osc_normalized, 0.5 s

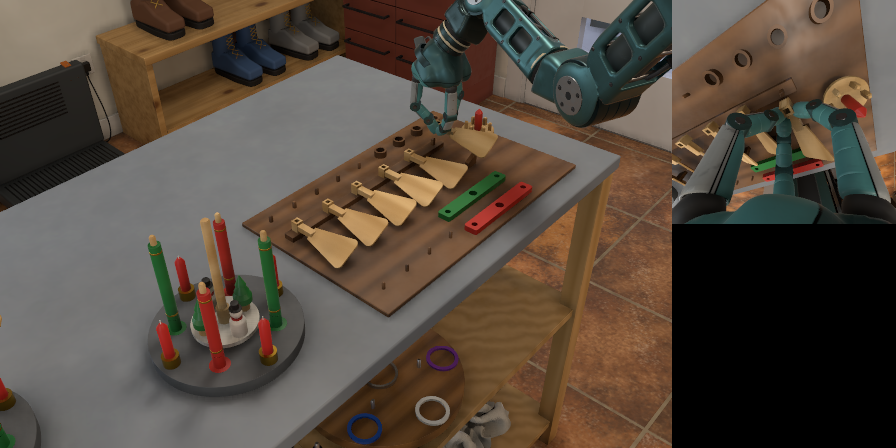R 578 -9 65, 0 0 -100, -68 -73 0, 5, tips 0 -6 151, 17 10 151, -5 3 151. Base. Camera -298 685 690, 70 -38 -60, -51 -86 -5

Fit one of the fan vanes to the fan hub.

[-0.220, -0.336, 0.147, 0.064, 0.046, 0.464, 0.91, 0.000, -0.032, 0.025, 0.038, 0.019, 0.032, -0.038, 0.019, 0.038, 0.000, 0.000, 0.000]
